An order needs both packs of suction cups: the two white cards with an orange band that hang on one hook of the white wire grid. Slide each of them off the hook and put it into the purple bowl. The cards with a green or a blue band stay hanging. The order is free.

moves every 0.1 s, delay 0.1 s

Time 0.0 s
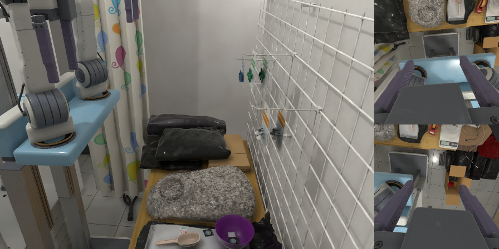C527 R439542392500600500494500400080e395500447 L458528497500600500494500400080e406500535

hold
R500502500 L500501500
R500506500e500506500 L500506500e500506500
R500512500e500513500 L500512500e500513500
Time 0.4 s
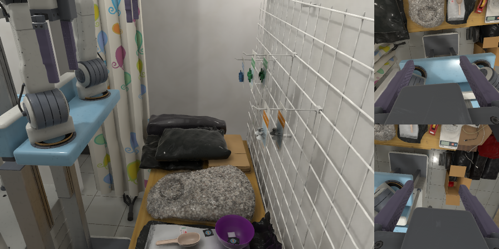C527 R439542392500600500494500400080e395500447 L458528497500600500494500400080e406500535

R500519500e500521500 L500520500e500521500
R500526500e500525500 L500526500e499525500
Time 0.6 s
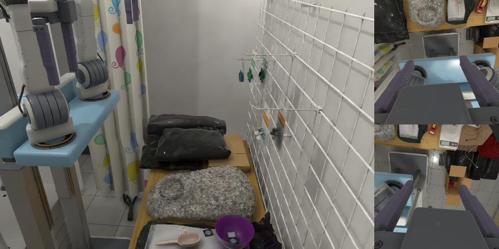C527 R439544392500600500494500400080e395501447 L458529497500600500494500400080e406501535

R500533500e499527501 L500533500e498527502
R500532500e499528501 L500532500e498527502
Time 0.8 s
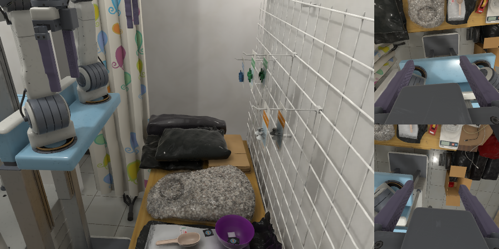C527 R439547392500600500494500400080e395505447 L458533497500600500494500400080e406505535

R500530500e499528501 L500530500e499527501
R500528500e500527500 L500528500e500527500
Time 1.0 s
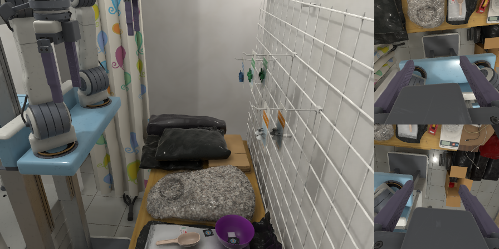C527 R439553392500600500494500400080e395510447 L458539497500600500494500400080e405510535

R500528500e500527500 L500528500e500527500
R500526500e500527500 L500527500e500527500
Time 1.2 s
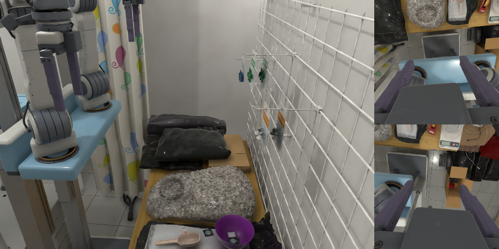C527 R439558392500600500494500400080e395514448 L458543497500600500494500400080e405514535

R500526500e500527500 L500526500e500527500
R500527500e500527500 L500527500e500527500
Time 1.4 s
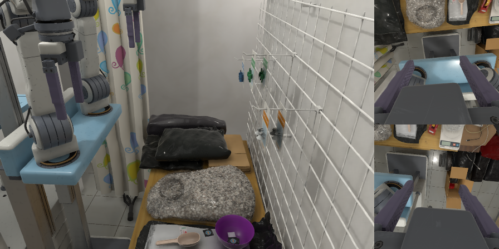C527 R439562392500600500494500400080e395519448 L458548497500600500494500400080e405518535

R500526500e500527500 L500526500e500527500
R500526500e500527500 L500526500e500527500
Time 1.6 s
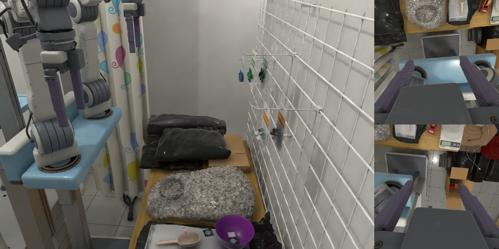C527 R439567392500600500494500400080e395523448 L458552497500600500494500400080e405523535

R500526500e500527500 L500525500e500527500
R500527500e500527500 L500527500e500527500
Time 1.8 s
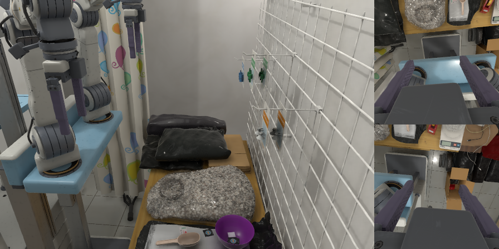C527 R439571392500600500494500400080e395527448 L458557497500600500494500400080e405527535

R500527500e500527500 L500527500e500527500
R499526500e500527500 L500527500e500527500
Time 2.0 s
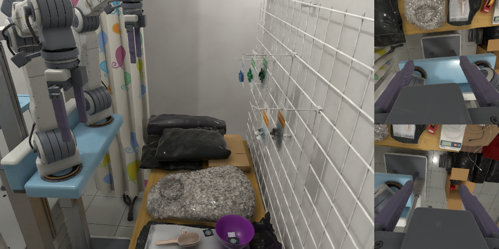C527 R439575392500600500494500400080e395532447 L458561497500600500494500400080e405531535

R499526500e500527500 L499526500e500527500
R500524500e500527500 L499524500e501527499
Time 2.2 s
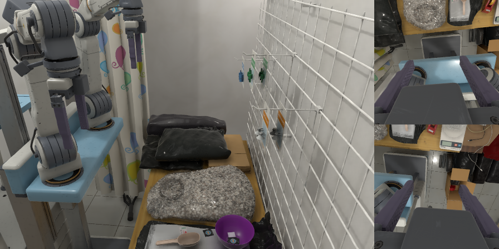C527 R439580392500600500494500400080e395536447 L458565497500600500494500400080e405536535

R500519500e501526499 L500519500e503526498
R500512500e501518499 L500512500e503518498
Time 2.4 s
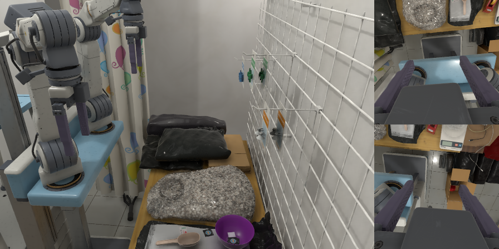C527 R439584392500600500494500400080e395540448 L458569497500600500494500400080e405540535

R500506500
hold
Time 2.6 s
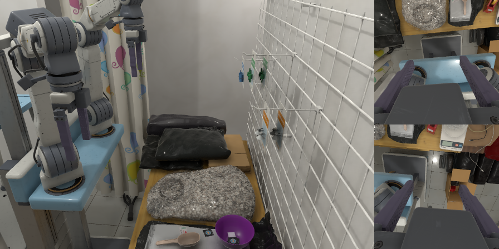C527 R439586392500600500494500400080e395544447 L458572497500600500494500400080e406544535

hold
hold
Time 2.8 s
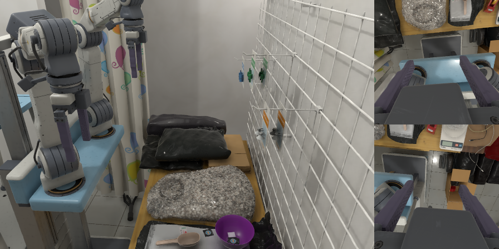C527 R439587392500600500494500400080e395545447 L458572497500600500494500400080e406545534

hold
R508499504500500498500
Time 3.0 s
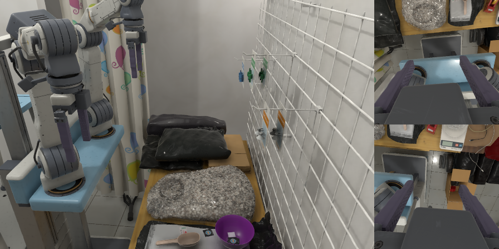C527 R439587392500600500494500400080e395545447 L458572497500600500494500400080e406545534

R519498507500500495500
R538497513499500490500
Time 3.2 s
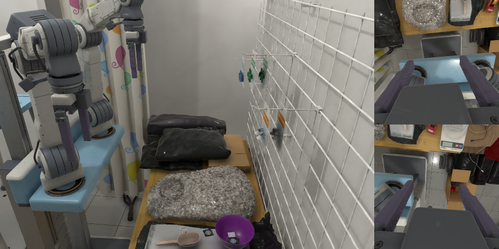C527 R440587393501600500494500400080e395545447 L458572497500600500494500400080e406545535

R554495519499500485500
R566494523499500481500
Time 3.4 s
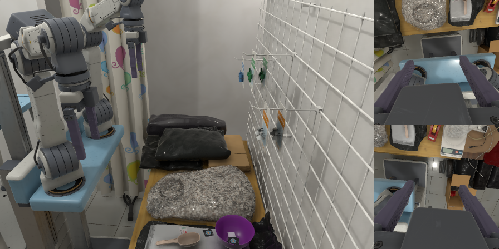C527 R446586395506600500494500400080e395545447 L458572497500600500494500400080e406545535

R571493525499500479500
R574492526499500478500
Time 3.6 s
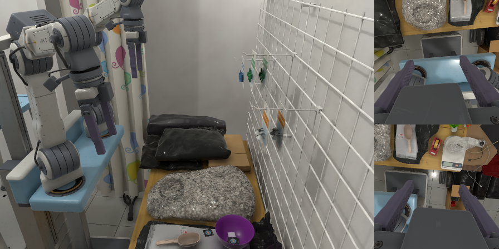C527 R457585398517599499494500400080e395545447 L458572497500600500494500400080e406545535

R575492526499500478500
R576491525499500477500
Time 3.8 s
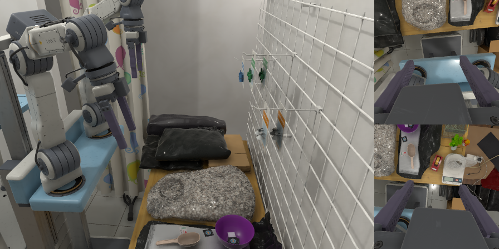C527 R469584403528596498494500400080e395545446 L458572497500600500494500400080e406545535

R576491525499500476500
R576491523499500475500
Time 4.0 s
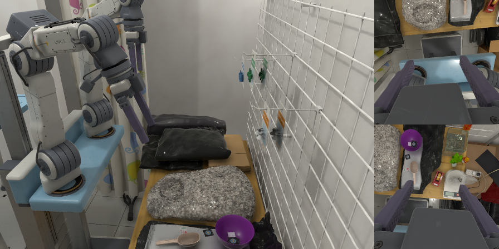C527 R481583407539592497494500400080e395545446 L458572497500600500494500400080e406545535

R575490522499500474500
R573490520498500474500
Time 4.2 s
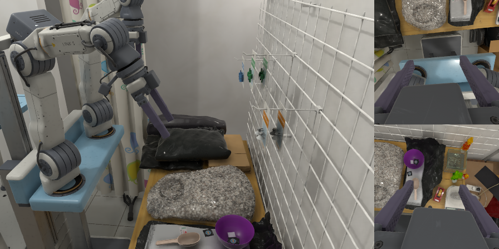C527 R493581411551586497494500400080e396545445 L458572497500600500494500400080e406545535

R570490519498500474500
R566491516498500474500
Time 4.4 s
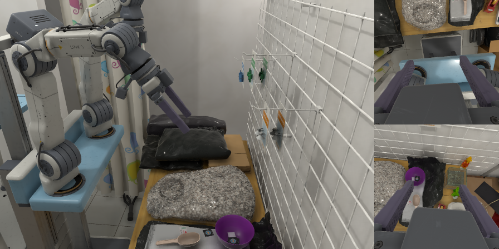C527 R505580414563578496494500400080e398545444 L458572497500600500494500400080e406545535

R563491514499500474500
R559491512499500474500
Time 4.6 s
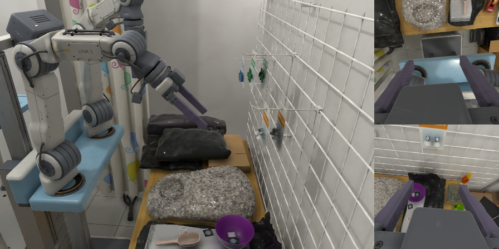C527 R516578417573568495494500400080e399545443 L458573497500600500494500400080e406545535

R553492509499500475500
R541493506498500479500
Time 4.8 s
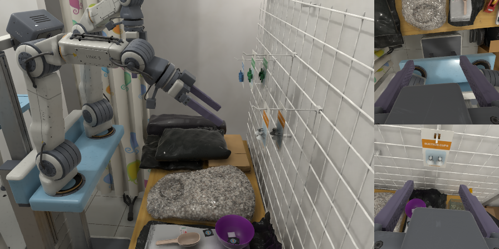C527 R525577419582557495494500400080e402545443 L458573497500600500494500400080e406545535

R529495502498500485500
R516497500499501491500
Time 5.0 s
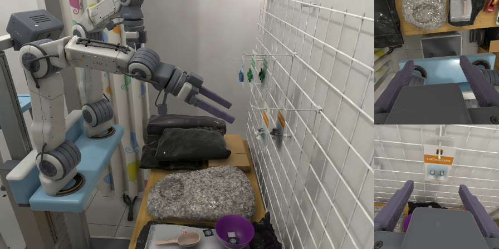C527 R532576420588547495494500400080e404545442 L458573497500600500494500400080e406545535

hold
hold
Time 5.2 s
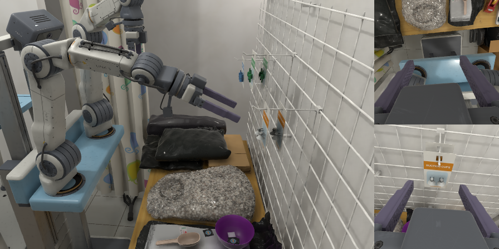C527 R534576420590543494494500400080e406545442 L458573497500600500494500400080e406545535

hold
hold
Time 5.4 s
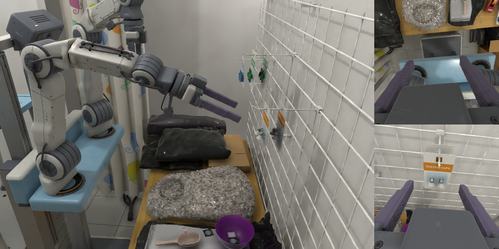C527 R535576420590542494493500400080e406545442 L458573497500600500494500400080e406545535

R506500499
R513499498
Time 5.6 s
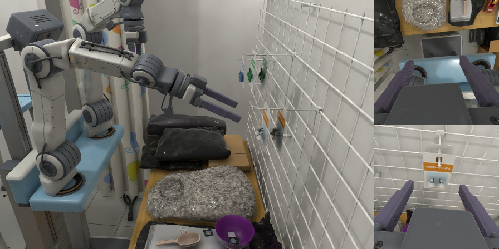C527 R535576420590542494493500400080e406545442 L458573497500600500494500400080e406545535

R527500497500499500500
R539500496
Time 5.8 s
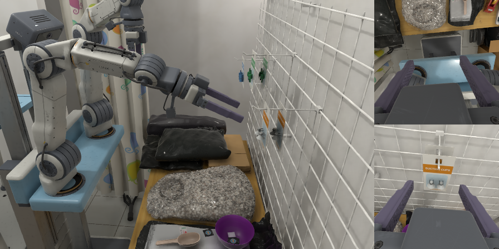C527 R537575419590542494493500400080e407545442 L458573497500600500494500400080e406545535

R544500496
R543501497
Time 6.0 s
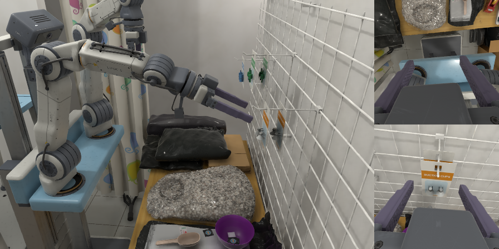C527 R544575419590543495494500400080e413546440 L458573497500600500494500400080e406545535

R534500497
R526500498
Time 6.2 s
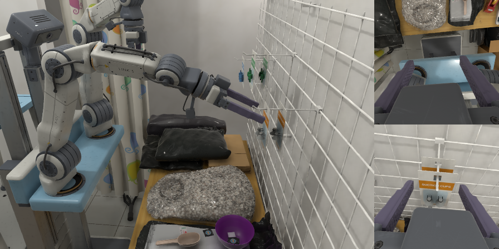C527 R551576418590543495494500400080e420548439 L458573497500600500494500400080e406545535

R516500499
R510500500
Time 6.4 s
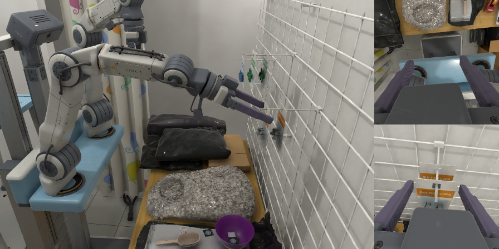C527 R555576418590543495494500400080e425549438 L458573497500600500494500400080e406545535

hold
hold
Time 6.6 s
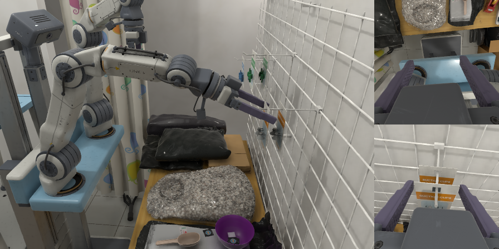C527 R556576418590543495494500400080e426550437 L458573497500600500494500400080e406545535

hold
R500499500500500500496
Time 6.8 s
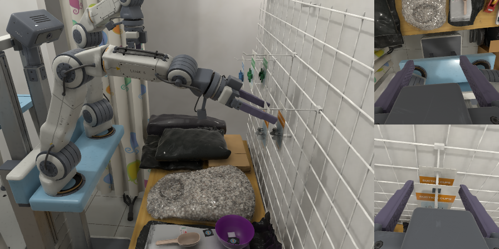C527 R556576418590542495494500400080e427550437 L458573497500600500494500400080e406545535

hold
R500500500500500500496
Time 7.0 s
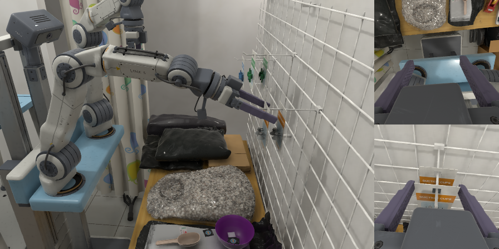C527 R556576418590542495494500400076e427550437 L458573497500600500494500400080e406545535

hold
R501500500500500500496
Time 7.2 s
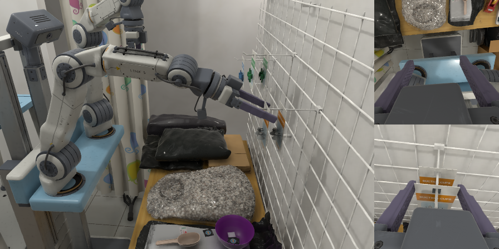C527 R556576418590542495494500400072e427550437 L458573497500600500494500400080e406545535

hold
R500500500500500500496
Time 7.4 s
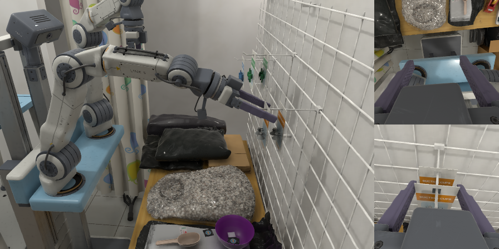C527 R557576418590542495494500400069e427550437 L458573497500600500494500400080e406545535

hold
hold
hold
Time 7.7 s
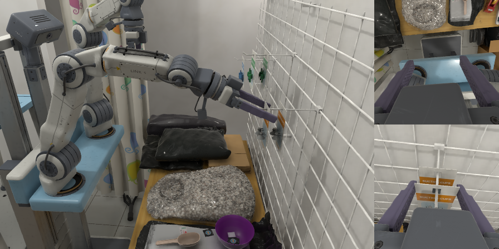C527 R556576418590542495494500400069e427550437 L458573497500600500494500400080e406545535

R495498500
R490496501
R482494501
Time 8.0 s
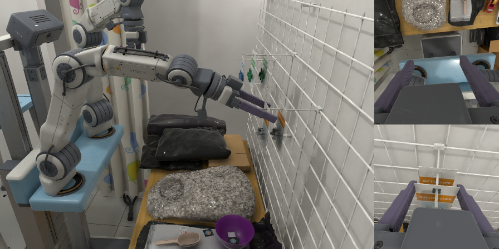C527 R556576418590542495494500400069e427550437 L458573497500600500494500400080e406545535

R477493502
R474492502
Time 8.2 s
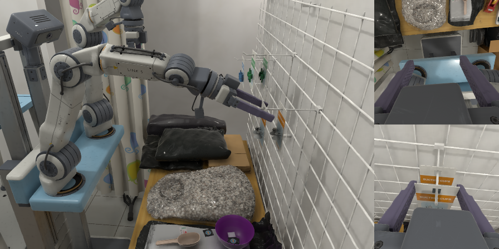C527 R554575418590542495494500400069e425549438 L458573497500600500494500400080e406545535

R472492502
R467494503500500501500
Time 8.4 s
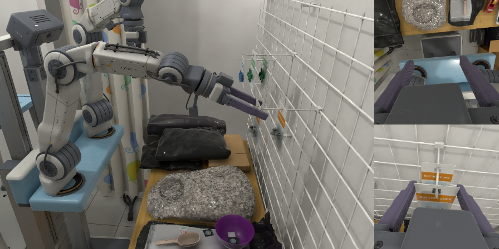C527 R550574418591542495494500400069e421548439 L458573497500600500494500400080e406545535

R462500504500500502500
R462516506500500506500
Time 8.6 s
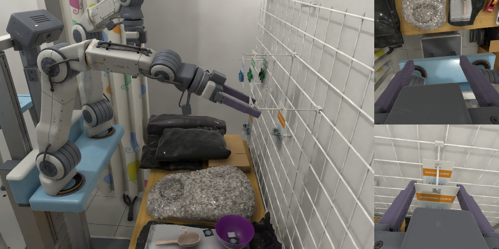C527 R545572419590542495494500400069e416547440 L458573497500600500494500400080e406545535

R467534508500499510500
R479553510500499514500
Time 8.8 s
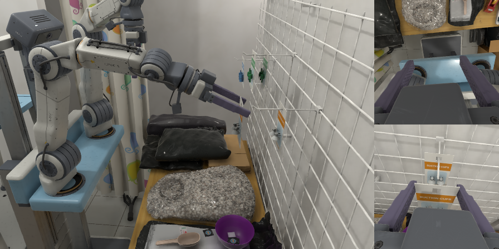C527 R538573420590544495494500400069e410546441 L458573497500600500494500400080e406545535

R488564511500499516500
R495571512500499517500
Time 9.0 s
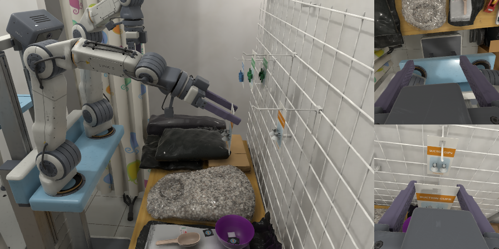C527 R534581421587550495495500400069e408545442 L458573497500600500494500400080e406545535

R499573512501498516500
R501573513501498516500
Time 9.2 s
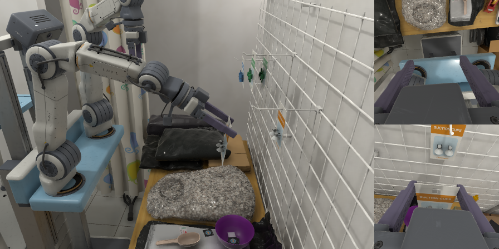C527 R533592423582558496495499400069e410546441 L458573497500600500494500400080e406545535

R502572513501499516500
R504571514500499516500
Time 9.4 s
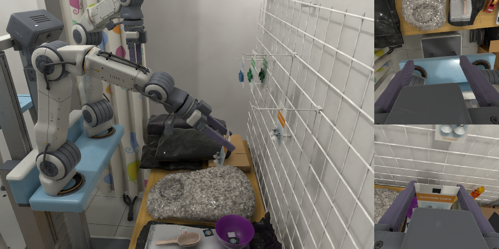C527 R533604425576565497497499400069e414546441 L458573497500600500494500400080e406545535

R505571515500499516500
R506570515500499515500
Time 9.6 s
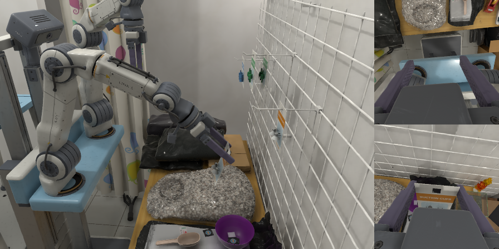C527 R534616427570571497497499400069e420548440 L458573497500600500494500400080e406545535

R507570516501499515500
R509568516501499514500
